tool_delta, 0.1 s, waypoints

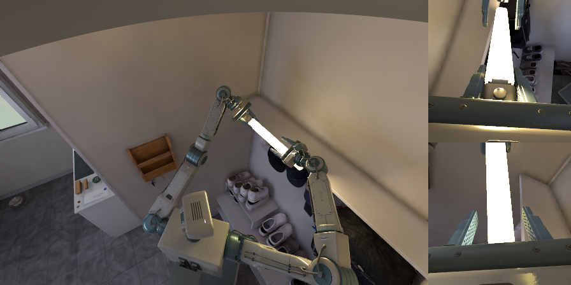R 265 702 620, -47 27 84, 71 -44 54, 66. L 156 652 724, 68 62 -40, -72 44 -54, 38. Camera 2445, -4 73 68, 100 6 0

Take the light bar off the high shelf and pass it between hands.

R495500508499501501500 L502500501500501500489
